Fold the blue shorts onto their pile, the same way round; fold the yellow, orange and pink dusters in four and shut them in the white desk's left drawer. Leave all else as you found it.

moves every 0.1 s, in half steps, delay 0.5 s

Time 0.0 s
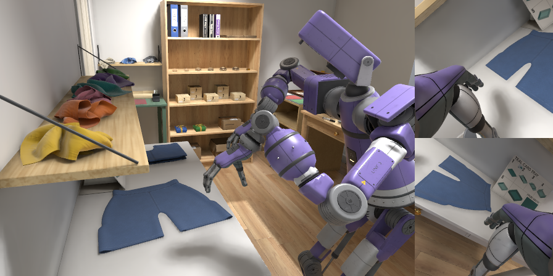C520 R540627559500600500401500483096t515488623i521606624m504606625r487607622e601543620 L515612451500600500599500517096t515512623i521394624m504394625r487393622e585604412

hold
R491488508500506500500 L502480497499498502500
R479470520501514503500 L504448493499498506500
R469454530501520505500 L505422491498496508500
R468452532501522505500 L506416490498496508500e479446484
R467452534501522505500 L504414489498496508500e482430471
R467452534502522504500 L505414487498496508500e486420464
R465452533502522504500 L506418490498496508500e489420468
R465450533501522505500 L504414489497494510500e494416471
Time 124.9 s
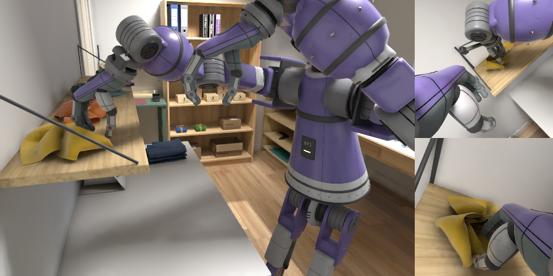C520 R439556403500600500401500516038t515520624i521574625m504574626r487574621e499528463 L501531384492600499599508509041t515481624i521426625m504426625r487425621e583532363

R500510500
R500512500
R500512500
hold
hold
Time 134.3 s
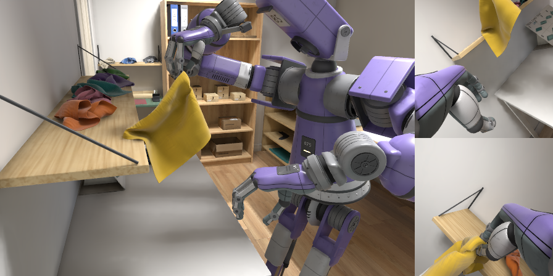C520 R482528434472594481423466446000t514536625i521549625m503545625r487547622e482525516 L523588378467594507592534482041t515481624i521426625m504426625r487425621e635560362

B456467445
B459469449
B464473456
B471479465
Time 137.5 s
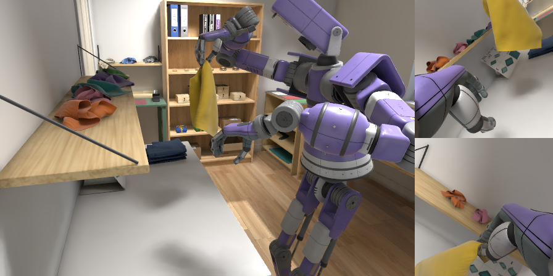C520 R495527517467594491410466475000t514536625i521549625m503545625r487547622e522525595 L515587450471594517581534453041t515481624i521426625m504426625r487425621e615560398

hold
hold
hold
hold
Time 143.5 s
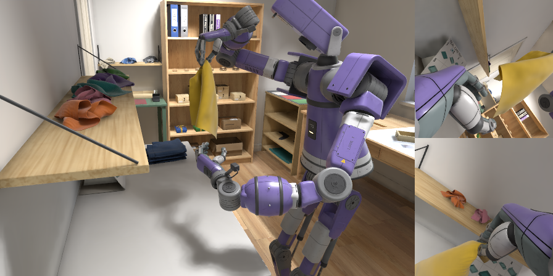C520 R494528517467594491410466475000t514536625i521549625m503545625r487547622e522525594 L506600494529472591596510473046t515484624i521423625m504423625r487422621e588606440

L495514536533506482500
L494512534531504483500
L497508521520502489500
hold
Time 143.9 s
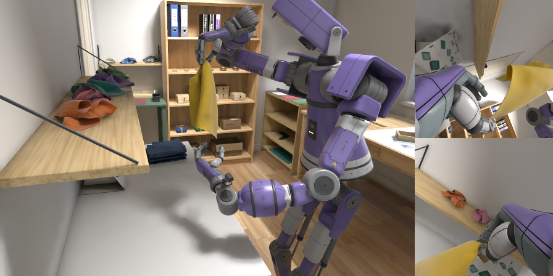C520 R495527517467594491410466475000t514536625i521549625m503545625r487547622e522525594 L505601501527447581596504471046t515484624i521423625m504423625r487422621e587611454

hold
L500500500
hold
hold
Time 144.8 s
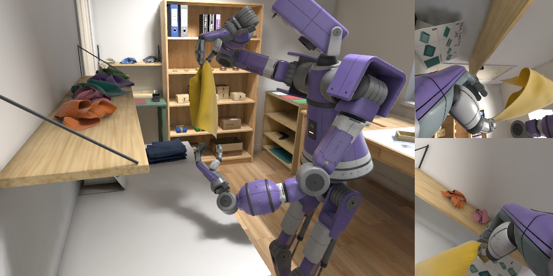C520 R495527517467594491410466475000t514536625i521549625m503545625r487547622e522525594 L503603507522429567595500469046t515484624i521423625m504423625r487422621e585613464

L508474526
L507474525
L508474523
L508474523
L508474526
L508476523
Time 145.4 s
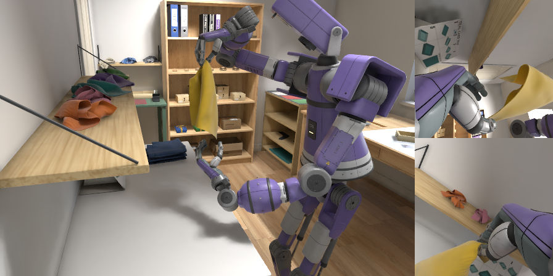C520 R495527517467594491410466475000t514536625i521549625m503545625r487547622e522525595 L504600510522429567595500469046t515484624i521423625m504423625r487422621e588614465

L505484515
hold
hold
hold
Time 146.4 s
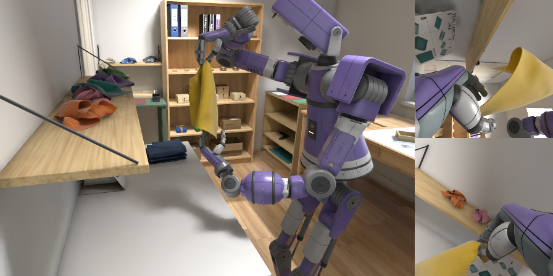C520 R495527517467594491410466475000t514536625i521549625m503545625r487547622e522525595 L507592517522429567595500469046t515484624i521423625m504423625r487422621e592616467

Li500505500m500505500r500504500
Lt500497500i500505500m500505500r500504500
Lt499497500i500505500m500505500r500504500
Lt499496500i500505500m500505500r500504500
Li500505500m500505500r500504500
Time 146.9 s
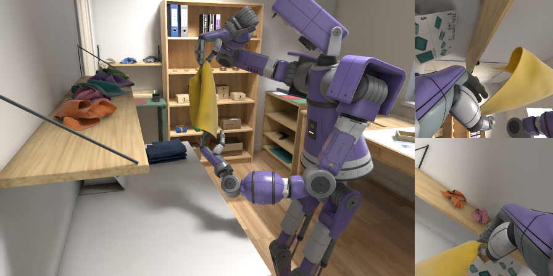C520 R495527517467594491410466475000t514536625i521549625m503545625r487547622e522525595 L507592517522429567595500469035t515479624i521429625m504429625r487427621e592616467

Lt500496500i500505500m500505500r500504500
Lt500496500i500505500m500505500r500504500
Lt500496500i500505500m500505500r500504500
Lt500496500i500505500m500505500r500504500
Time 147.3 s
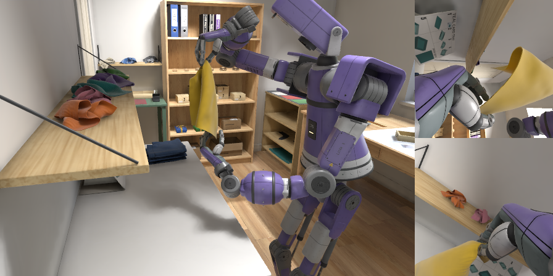C520 R495527517467594491410466475000t514536625i521549625m503545625r487547622e522525595 L507592517522429567595500469025t515475624i521435625m504435625r487432621e592616467

Lt500496500i500506500m500505500r500504500
Lt500496500i500506500m500505500r500504500
Lt500496500i500505500m500505500r500504500
Lt500496500r500504500
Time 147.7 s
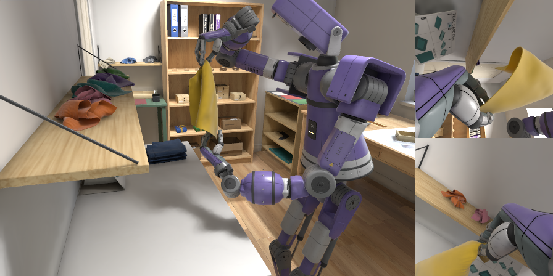C520 R495527517467594491410466475000t514536625i521549625m503545625r487547622e522525595 L507592517522429567595500469016t515471624i521440626m504440625r487437621e592616467

Lt500495500i500505498m500505500r500504500
Lt500495500m500505500r500505500
Lt500494500r500505500
Lt500492499r500505500
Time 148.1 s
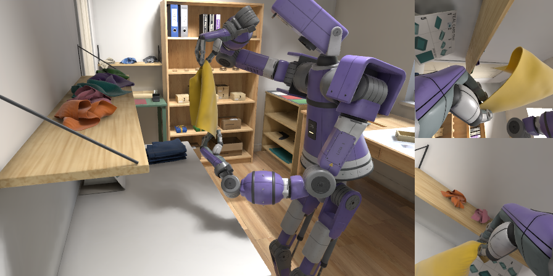C520 R495527517467594491410466475000t514536625i521549625m503545625r487547622e522525595 L507592517522429567595500469004t515466624i521447626m504447625r487442621e592616467

Lt501485495i499508497m500505497r500505500
Lt503472488i498516494m501509495
Lt505462480i497522490m502512493
Li498523489
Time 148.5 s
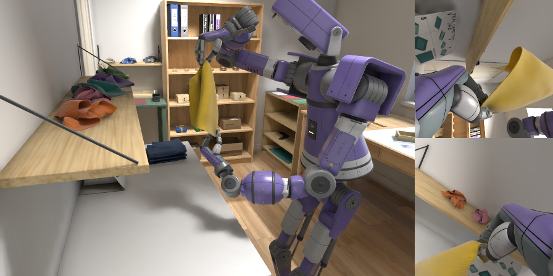C520 R495527517467594491410466475000t514536625i521549625m503545625r487547622e522525595 L507592517522429567595500469000t515464625i522450625m504452626r487447621e592616467

hold
Li499523489m502509494
hold
hold
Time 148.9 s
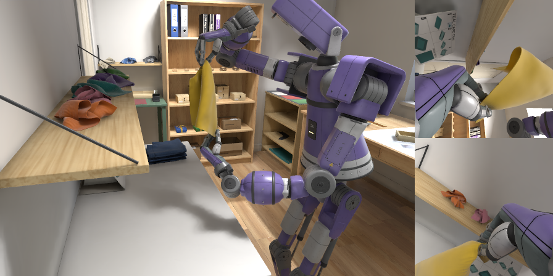C520 R495527517467594491410466475000t514536625i521549625m503545625r487547622e522525595 L507592517522429567595500469000t514462625i521449626m503453626r487452622e592616467

hold
hold
hold
hold
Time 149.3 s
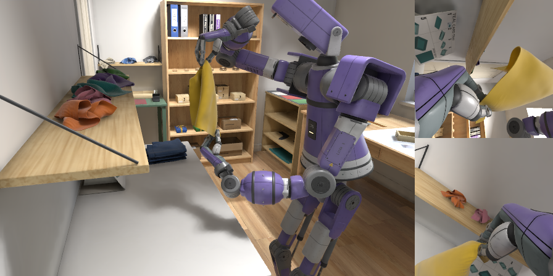C520 R495527517467594491410466475000t514536625i521549625m503545625r487547622e522525595 L507592517522429567595500469000t515462625i521449626m504455625r487453621e592616467

hold
hold
hold
hold
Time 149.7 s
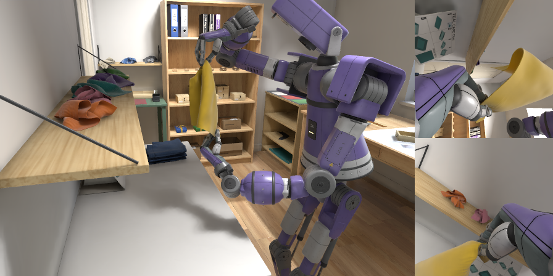C520 R495527517467594491410466475000t514536625i521549625m503545625r487547622e522525595 L507592517522429567595500469000t515462625i521449626m506454625r487453621e592616467

hold
hold
hold
hold
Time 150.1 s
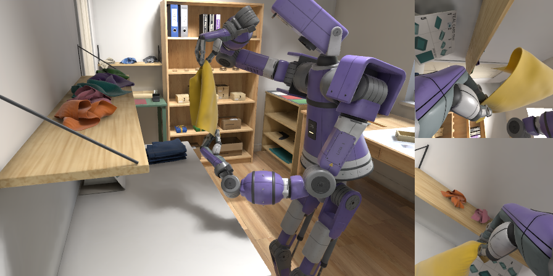C520 R495527517467594491410466475000t514536625i521549625m503545625r487547622e522525595 L507592517522429567595500469000t515462625i521449626m506454625r487453621e592616467

hold
R497504512493498496500 L502500485488498505500
R492510526486496492500 L502500469477494508500
R490514533483496490500 L502498460470492508500
R491516532483496490500 L504496461470494508500
R492518530483496490500 L504494461470494508500e509486436
R489520531483496490500 L503492463470494508500m499509494e508484438
R490520529483496490500 L504492465471492506500e510482443
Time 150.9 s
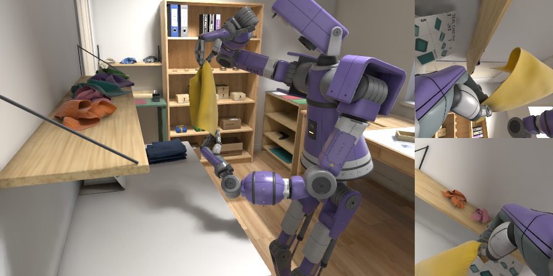C520 R494528519470594486409467475000t514536625i521549625m503545625r487547622e523528598 L507593514523435573596500470000t515462625i521449626m506454625r487453621e592616462

R490522529483496490500 L504488465471492506500e510480443
R491524527483496490500 L504486465470494508500e508476442
R492528526483496490500 L505488468471494506500e506474446
R492526526483496490500 L502484469471494506500e508472447
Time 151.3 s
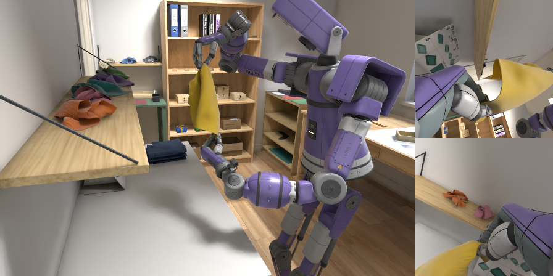C520 R493531524476594475408470476000t514536625i521549625m503545625r487547622e526533606 L508592508522451585597500475000t515462625i521449626m506455625r487453621e594614453

R493528524483496490500 L503482471471494506500e506468446
R491532523483496490500 L503482471471494506500
R492530521483496490500 L502480473471492506500
R492532521483496490500 L502480473470492504500
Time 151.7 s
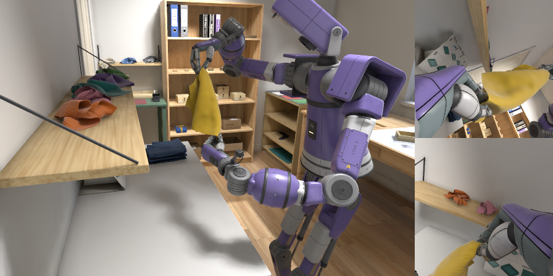C520 R491537530484591462406474477000t514536625i521549625m503545625r487547622e533540618 L508591500519474595598500480000t515462625i521449626m505455624r487453621e596608438

R492534521483496490500 L503480474468494503500
R492536521483496490500 L502478476468494503500
R493536519483494490500 L501478478470494504500
R494536518483494490500 L500476479470492504500
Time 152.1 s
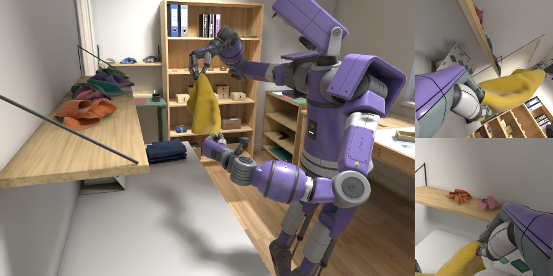C520 R490542534490587452405477477000t514536625i521549625m503545625r487547622e539544624 L508588495516492598599500484000t515462625i521449626m505455624r487453621e597603430

R495536516483496490500 L500476479468492503500
R496536511483496490500 L501476482468494503500
R496540511483496490500 L500474484468494503500
R497542510483496490500 L498474487469494501500
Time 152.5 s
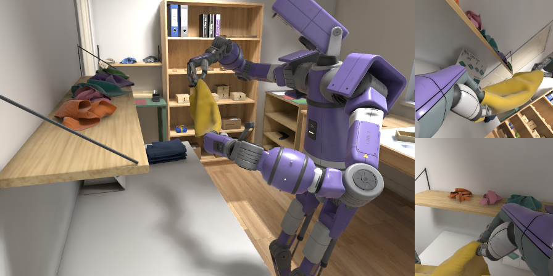C520 R489549538499580440405481477000t514536625i521549625m503545625r487547622e549547632 L509584490510517598599500489000t515462625i521449626m505455624r487453621e598592417

R497540510483496490500 L499474490469494501500
R496542507483496490500 L499472490469494501500
R497542505483496490500 L498472492469494501500
R498542503483496490500 L497472494469492501500
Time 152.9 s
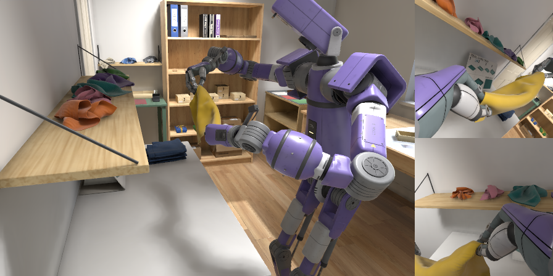C520 R488556540506573432404485476000t514536625i521549625m503545625r487547622e554547635 L509581486506536593600500494000t515462625i521449626m505455624r487453621e597584411

R499542502483496490500 L498474496469492498500
R498544499483496490500 L497472498469494498500
R499542497484496491500 L495472501470494499500
R499544497484496491500 L493472500470494499500e462458506
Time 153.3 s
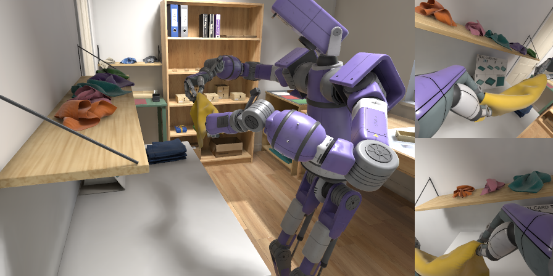C520 R488565542513562423404489474000t514536625i521549625m503545625r487547622e558548637 L508575483501557582600500499000t515462625i521449626m505456624r487453621e594573407

R500542496483496490500 L494472503469494498500
R501542494483496490500 L494474506469494498500
R501542491483496490500 L493474508469492498500
R503542488483496490500 L492474509470492496500
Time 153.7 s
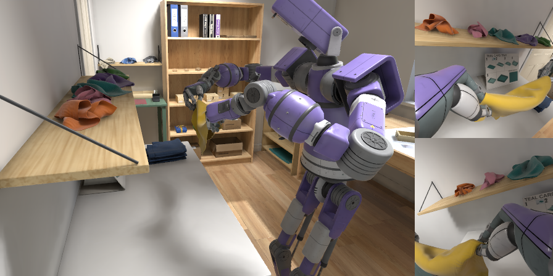C520 R488573541520551416404492473000t514536625i521549625m503545625r487547622e558551637 L507570482497573568600500504000t515462625i521449626m505456624r487453621e587566407

R504542486483496490500 L492474509470492496500
R504542486483494490500 L493476512468494495500
R505540484483494490500e501564478 L492476514468494495500
R504540481483496490500e504570472 L490478517470494496500
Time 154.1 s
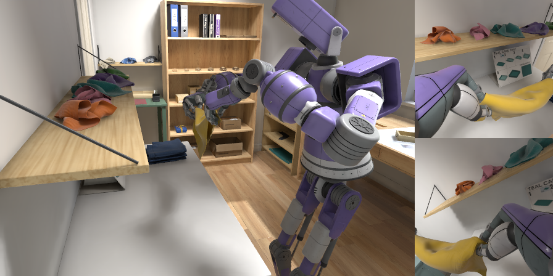C520 R488580540524541412404495471000t514536625i521549625m503546625r487547622e558556636 L506566482496585553600500508000t515462625i521449626m505456624r487453621e581559408

R504538481484496491500e507566472 L490482517472494496500
R503522488490498494500e504540481 L494488510480496498500
Re502518492
hold
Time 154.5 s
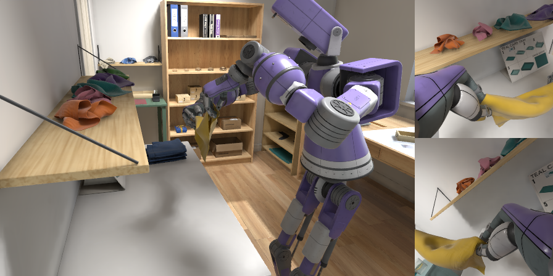C520 R489589537531526408405498468000t514536625i521549625m503546625r487547622e557569632 L504561484496595530599500514000t515462625i521449626m505456623r487453621e568548416

hold
hold
hold
hold
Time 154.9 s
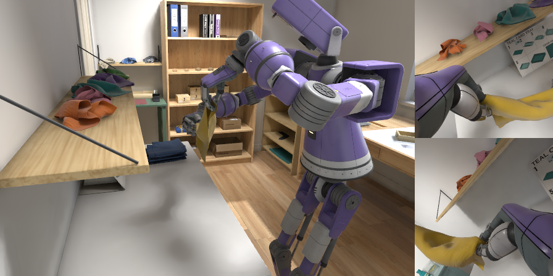C520 R489594534533517407406500466000t514536625i521549625m503546625r487547622e557578628 L503558486497599516599500517000t515462625i521449626m505456623r487453621e563543421

hold
Rt505534483i498482491m502493495r500502500
Rt503515493i500499498m501508499r500508500
Rt501490499i500519501m500525502r499527502
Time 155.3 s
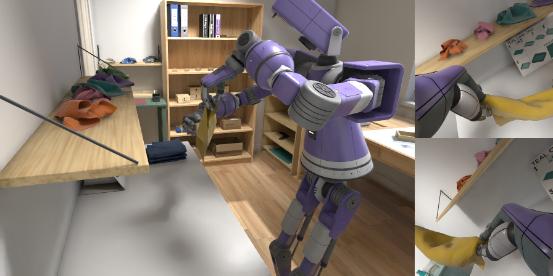C520 R489594534533517407406500466000t514536625i521549625m503546625r487547622e558578628 L503558485497599516599500517000t515462625i521449626m505456623r487453621e562542421

Rt501478501i500523501m500529502r498529501
Rt501473501i499525499m501523500r501518500
Rt500484501i500515499m502512499r501508498
Rt500495499i500506499r501503499
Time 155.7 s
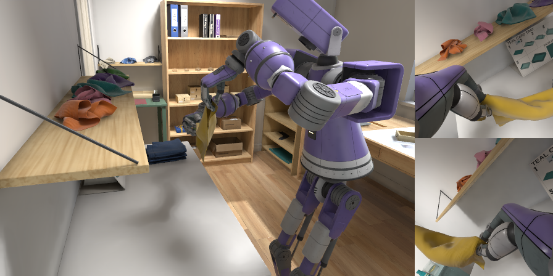C520 R489594534533517407406500466000t514537624i521550626m502547625r487549622e558578628 L503558485497599516599500517000t515462625i521449626m505456623r487453621e562542421

Rt500501500m501501500
Rr500502500
hold
hold
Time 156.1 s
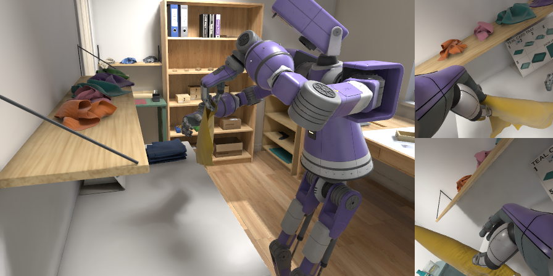C520 R489594534533517407406500466042t515517625i521574626m503575626r487575623e558578628 L503558485497599516599500517000t515462625i521449626m505456623r487453621e562543421

hold
hold
hold
R499504506
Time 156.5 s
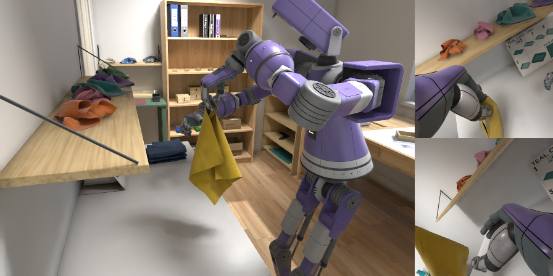C520 R489594534533517407406500466046t515516624i521577625m504577626r487577622e558578628 L503558485497599516599500517000t515462625i521449626m505456623r487453621e562543421

R497512521e510512499
R495518532e515520497
R492520537e516524496
R492520537e515524495
